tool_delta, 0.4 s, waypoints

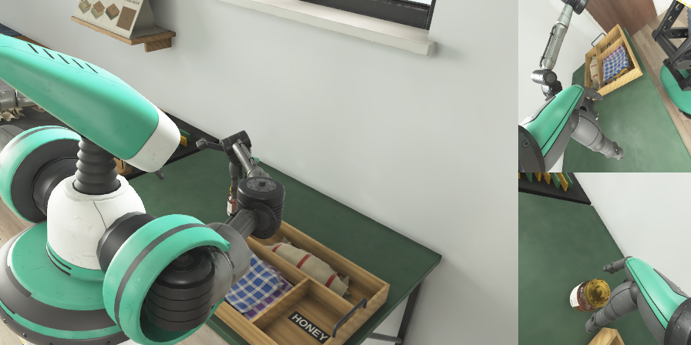R -25 775 1200, 1 100 0, 20 0 98, 96, tips 15 -12 123, 24 101 126, 6 106 125, -10 40 66, -21 39 59. L -278 666 1087, 6 99 12, -87 0 49, 71, tips 15 12 123, 15 -104 124, 6 -44 74, -10 -40 66, -21 -39 60. Base. Camera 888, 2 52 85, 100 -5 0

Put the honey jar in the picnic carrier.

R499500536499501500500t500500501i500504498m500500500r500500500l500500500 L500500500500500500501t500500500i500498499m500500500r500500500l500500500 B500500500
